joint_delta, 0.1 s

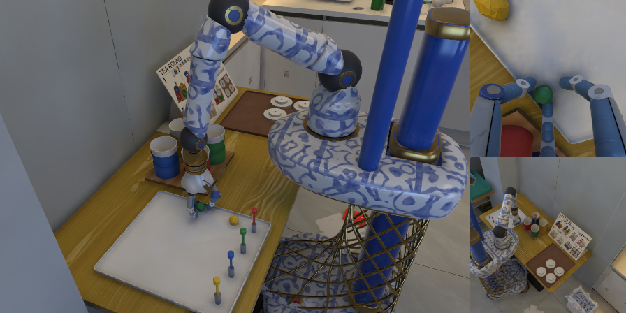R joints -32 53 7 114 -25 15 31, 379 246 748, 1 0 -100, 88 48 0, 39, tips 0 -28 147, 24 14 147, -24 14 147. Torso joints 571. Base. Camera -36 970 1558, 30 -74 -60, -93 -37 -1

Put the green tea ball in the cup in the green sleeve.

R500500500500500500500489t500505500i495497500m505497500
